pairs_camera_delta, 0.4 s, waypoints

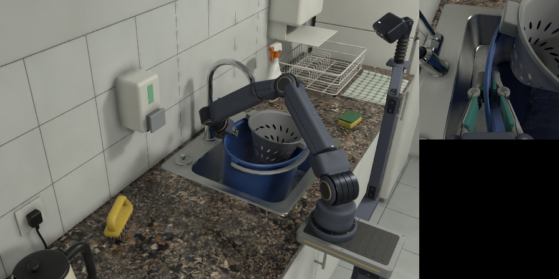R 86 -27 1693, 41 22 88, 88 17 -45, 8. Camera 1877, -1 -85 -53

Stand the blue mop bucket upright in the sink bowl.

position x=-10 y=+22 z=+27 rotation rx=-3.0 ry=-1.2 rz=-6.6 grip=-8
